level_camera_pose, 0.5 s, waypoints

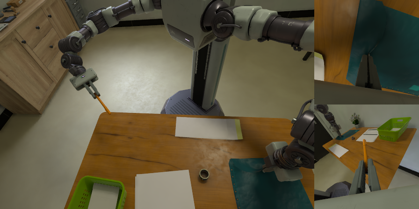R -331 545 475, 58 36 -73, -79 0 -62, 9. L 321 680 181, -5 100 7, 2 7 -100, 1. Camera 1450, -9 79 60, 99 12 0
R417636369558536427421500438009 L580670295495600507502507400001

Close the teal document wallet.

R417636369558536427421500438000 L580673294497600503504503400000
